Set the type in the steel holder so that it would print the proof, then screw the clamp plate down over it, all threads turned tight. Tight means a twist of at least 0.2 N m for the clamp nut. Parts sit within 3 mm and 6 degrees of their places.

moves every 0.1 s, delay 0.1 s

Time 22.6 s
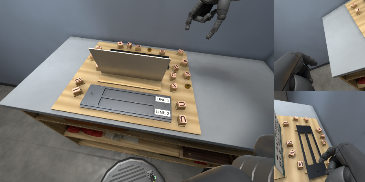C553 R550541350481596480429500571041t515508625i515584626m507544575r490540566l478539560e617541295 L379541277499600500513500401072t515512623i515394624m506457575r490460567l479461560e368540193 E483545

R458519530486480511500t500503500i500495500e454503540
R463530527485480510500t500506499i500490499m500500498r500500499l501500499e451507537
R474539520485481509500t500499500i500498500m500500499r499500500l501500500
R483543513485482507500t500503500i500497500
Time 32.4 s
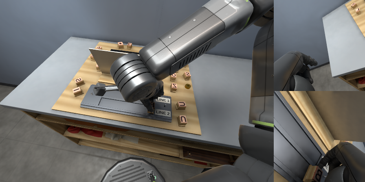C553 R517589301535591479514517598014t515527624i515567625m506545563r490543556l478542551e563507312 L380541277500600500513500401072t515512623i515394624m506457575r490460567l479461560e368540193 E483545

R503502500
R504500500
R504500501
R503500502
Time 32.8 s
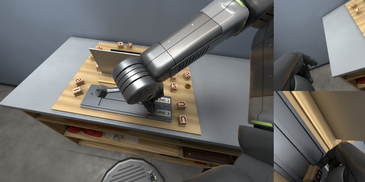C553 R517590301535591479514517598014t515527624i515567625m506545563r490543556l478542551e564507312 L380541277500600500513500401072t515512623i515394624m506457575r490460567l479461560e368540193 E483545

R503499502
R502500501502500500500
R501501500505500499500
R501501498506500499500
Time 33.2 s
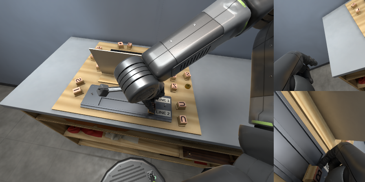C553 R518591302535592480514516598014t514527625i515567625m506545563r490543556l478542551e565508312 L380541277500600500513500401072t515512623i515394624m506457575r490460567l479461560e368540193 E483545

R501501498506500499500
R501502497506500499500t500506498i501495499
R501501497506500499500t499500500i500499500
R500500498505500499500t500499500i500501500
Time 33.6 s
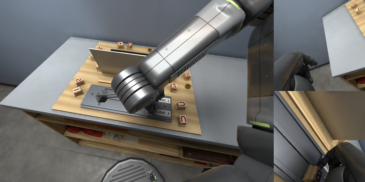C553 R518591301536593488515508599014t515526625i515567625m506545563r490543556l478542551e559506312 L380541277500600500513500401072t515512623i515394624m506457575r490460567l479461560e368540193 E483545

Rt500498500i500501500
R501500499t500498500i500502500
Rt500497500i500503500
Rt500496500i500504500m500500501
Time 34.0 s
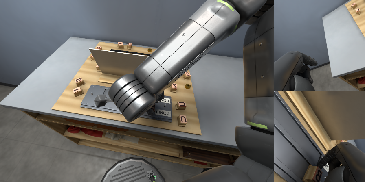C553 R518591301537593492515503599018t515524625i515569625m506545563r490543556l478542551e556505311 L380541277500600500513500401072t515512623i515394624m506457575r490460567l479461560e368540193 E483545

Ri500502500m500499505r500500503l500499501
R501497500i500501500m500498507r500499504l501498505 L502499501t500497501i500502501
R501490500i500501500m500499507r500498507 L506499508500501500500t500492502i500508502
R501479500500499501500t501498500i500502501m500500506r500499504l501498504 L512499518500502500500t500489501i500512501
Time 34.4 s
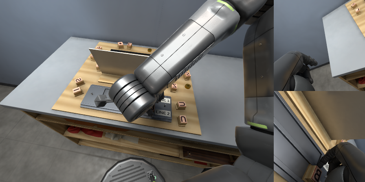C553 R518591301537593492515503599022t514520625i515572625m506543568r490542559l478540552e556505311 L380541277500600500513500401071t515512623i515395624m506457575r490460567l479461560e368540193 E483545

R502466500500496503500r500500503l500499504 L520499531500503500500t500488500i500511500
R503456500501493504500t500499500i500501500r500500502l500500504 L526498541500504500500t500490500i500507499
R507448502501491505500r500500502e544483476 L530498548500505500500t500489500i500508500
R510445504501490506500e551489474 L532499550500506500500t500488500i500512500
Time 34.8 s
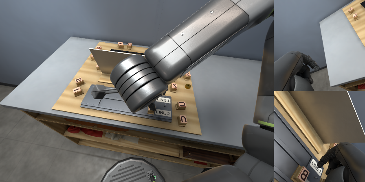C553 R518576301533594495508503600025t515519625i515574626m506543574r490541564l478539559e571498304 L388541291500600499508499400048t515496625i515410625m506457575r490460567l479461560e369531206 E483545

R514445507501490507500r500499501e556498475 L532499550501506500500t500489500i500511500
R518447510500490507500e556508477 L531499550501506500500t500501500i500502500
R525451514500489507500r500499501 L531499550501505500500t500491499i500508499m500500498r500499498l500499499
R532457519500489507500 L531499551501505500500t500501500i500503500m500500499r500499500l500499500e518481545
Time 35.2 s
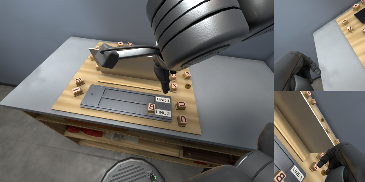C553 R523554305524597499493502600025t515519625i515574625m506543574r490540565l478539560e594501294 L400541312500600499500499400034t515487625i515420626m506457575r490460566l479461560e373521224 E483545

R540466524500489506500 L531498551501505500500t500497500i500503500e521482545
R545476527500490506500 L531499550501506500500t500493499i500507499r499500500e523487546
R547486529500489506500 L531501549501506500500t501479496i502520495m500500498r500500497l500500498e526491547
R547494530499489506500 L530503549501505500500t500499500i499500500m500500501r500501500l500501500
